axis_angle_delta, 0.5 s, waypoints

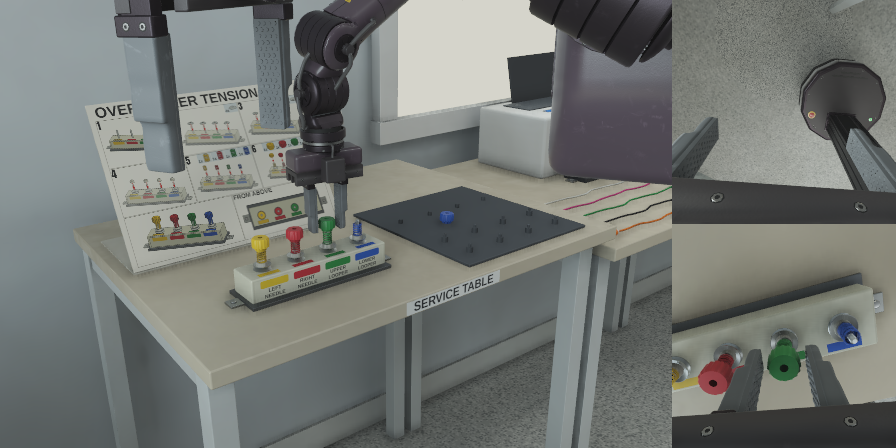R 499 -155 943, 0 0 -100, -64 -77 0, 36. L 286 394 1220, 0 0 -100, 0 -100 0, 110. Base. Camera 37 742 1308, 42 -84 -34, -90 -43 -3

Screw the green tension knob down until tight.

right position: 0.0 0.0 0.0; rotation: -0.14 -0.14 -0.98 0.1; gripper: 0.0
left position: 0.0 0.0 0.0; rotation: 0.55 -0.83 -0.06 0.1
base: 0.0 0.0 0.0
